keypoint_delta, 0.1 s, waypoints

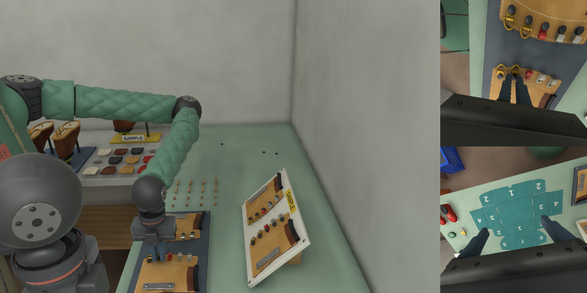R -184 384 270, 0 100 0, 1 0 100, 110. L -200 673 728, 0 100 0, 100 0 -1, 11. Base. Camera 707, -2 43 90, 100 4 0

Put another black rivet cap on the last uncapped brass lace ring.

R501500500500500501500500501 L500502501490501500511501499 B500500500
